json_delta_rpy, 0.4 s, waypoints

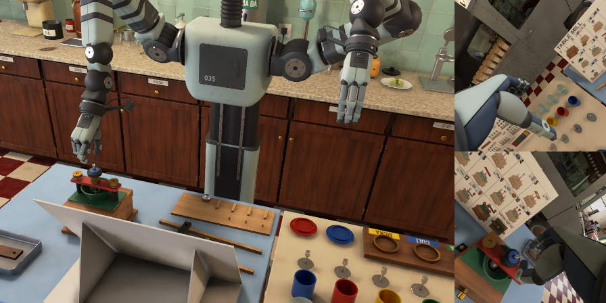R 466 -254 214, -1 0 -100, 100 -1 -1, 16, tips 14 19 91, 14 59 92, 5 36 62, -8 34 55. L 437 343 445, 0 0 -100, -100 0 0, 81, tips 13 10 103, 18 -89 104, 3 -89 105, -11 -90 102. Base. Camera 1241 282 776, -84 -19 -51, -25 97 6

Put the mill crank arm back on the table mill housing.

{"right": {"position": {"x": 0.6, "y": 0.0, "z": 2.4}, "rotation": {"roll": 0.0, "pitch": 0.1, "yaw": 0.0}, "thumb": {"thumb_x": 0.1, "thumb_y": 0.1, "thumb_z": 0.0}, "index": {"index_x": -0.3, "index_y": -0.7, "index_z": -0.2}, "middle": {"middle_x": 0.0, "middle_y": -0.1, "middle_z": 0.1}, "ring": {"ring_x": 0.0, "ring_y": -0.1, "ring_z": -0.3}}, "left": {"position": {"x": 1.0, "y": 0.2, "z": -0.7}, "rotation": {"roll": 0.1, "pitch": 0.0, "yaw": 0.0}}, "base": {"forward": 0.0, "left": 0.1, "turn_left": 0.0}}
